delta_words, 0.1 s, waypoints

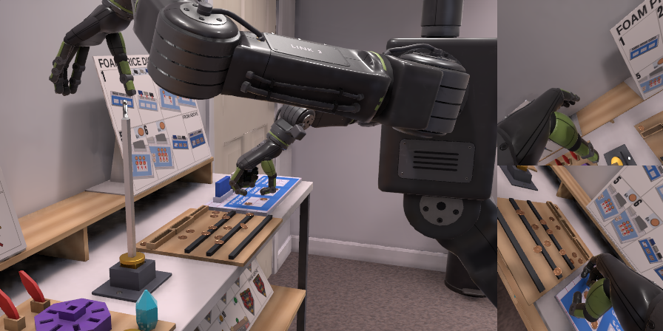R 14 350 1197, 0 100 1, -99 0 -11, 17, tips 17 24 106, 17 69 108, 6 44 74, -10 40 66, -21 39 59. L -252 71 891, 0 100 0, 95 0 -31, 96, tips 15 12 123, 21 -106 124, 4 -106 125, -13 -107 122, -28 -104 102. Base. Camera 395, 0 22 97, 100 -1 0

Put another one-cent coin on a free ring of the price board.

R left 26 near 77 cw 9 open 1t500499501i499501499m500500500r500500500l501500499 L right 0 tipaway 0 B500500500
